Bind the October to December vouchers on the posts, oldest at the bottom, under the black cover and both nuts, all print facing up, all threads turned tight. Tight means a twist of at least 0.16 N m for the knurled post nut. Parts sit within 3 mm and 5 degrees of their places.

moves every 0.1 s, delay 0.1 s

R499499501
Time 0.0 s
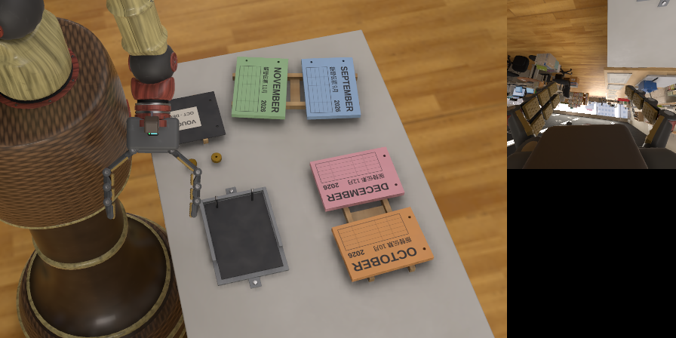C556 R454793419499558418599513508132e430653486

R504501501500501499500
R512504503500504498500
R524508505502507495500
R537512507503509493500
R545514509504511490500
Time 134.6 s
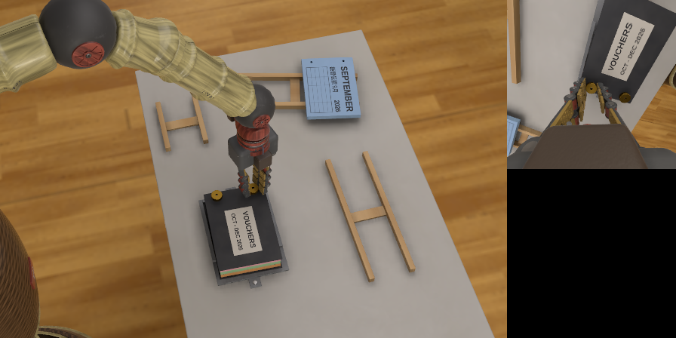C556 R499844469500600500411500455023e434697441

R500498499500555500500
R500498499500556499500
R500498499499556499500
R500498499499556500500
R500498499499552500500
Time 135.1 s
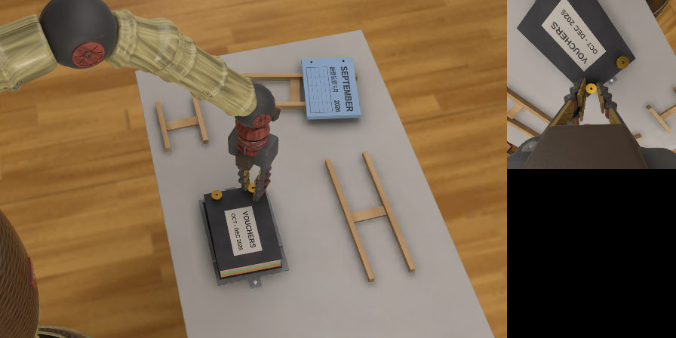C556 R499844469500600500416500555023e434697441

R500498498500532499500
R500498498500511499500
hold
hold
R500498499500499500510
R500498499500498500508
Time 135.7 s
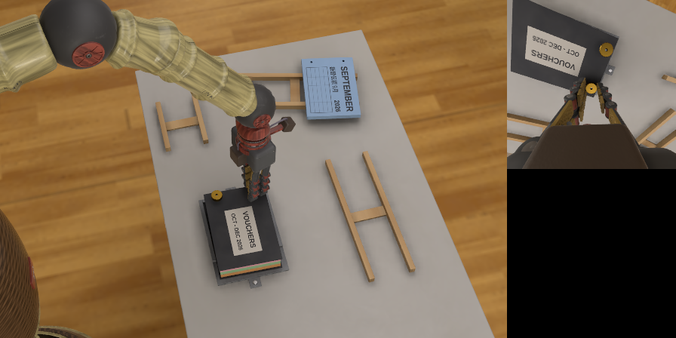C556 R499844469500600500444500583023e434697441

hold
R500498499500495499500
R499499498500477499500
R498499498500457500500
R498498499500448500500
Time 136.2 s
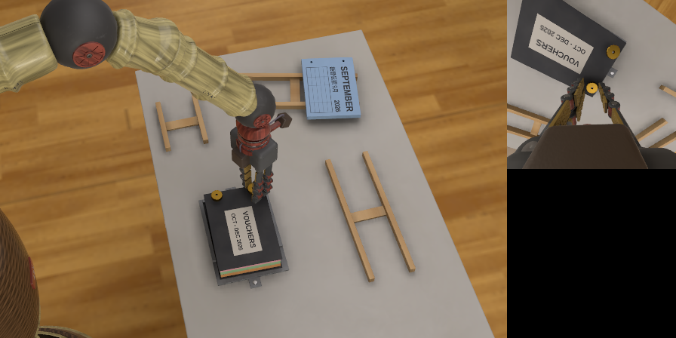C556 R499845469500600500425500567031e434697441

R499498499501445500500
R498498499501444500500
R499498498501445500500
R499498499500445500500
R500498499500444500500
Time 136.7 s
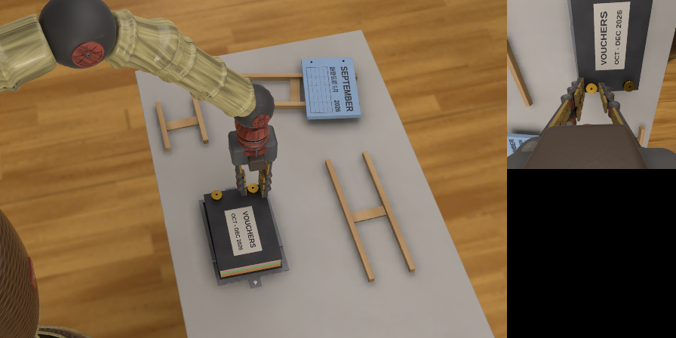C556 R499845469500600500405500470031e434697441

R499498499501444501500
R499498499501445501500
R499498498501445500500
R499498498501444500500
R499498499500444500500
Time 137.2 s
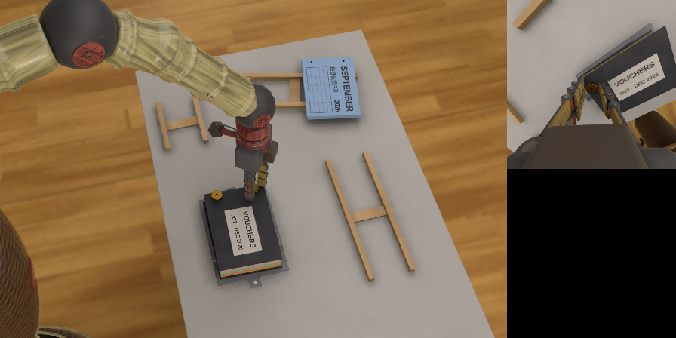C556 R499844469500600500478500402031e434697441

R500498499500445500500
R499498499501445500500
R499498499501445500500
R499498499501444500500
R499498499501444500500
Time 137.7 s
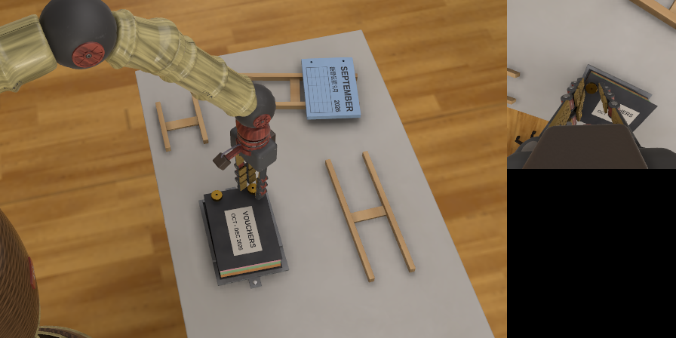C556 R499844469500600500573500432031e434697441

R499499498501445500500
R499499498500445500500
R499498499500444500500
R499498500501444500500
R500498499501445500500
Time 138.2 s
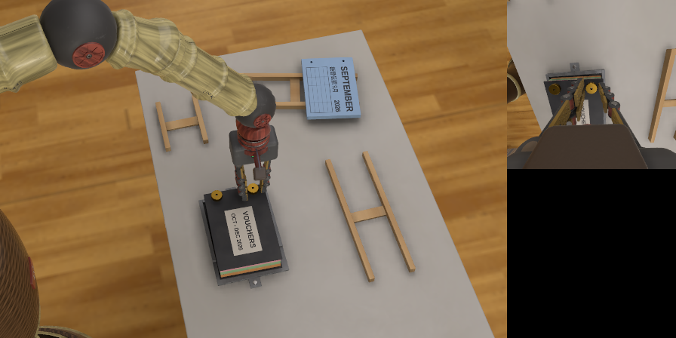C556 R499844469499600500596501530031e434698441

R500498498501445500500
R499498499501444500500
R499498499501444500500
R499498499501445500500
R499498499501449500500
